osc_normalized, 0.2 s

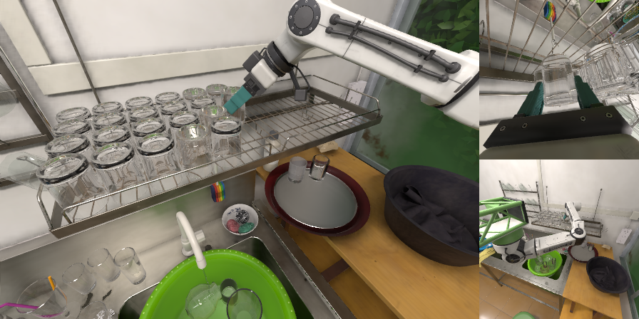R 1000 55 811, 36 58 -73, -85 53 0, 59. Base. Head -15 38. Camera 526 172 1011, 76 -21 -62, -26 -97 0

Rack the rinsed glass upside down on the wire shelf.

[0.000, 0.000, 0.000, 0.000, 0.000, 0.000, -0.05, 0.000, 0.000, 0.000, 0.000, 0.000]
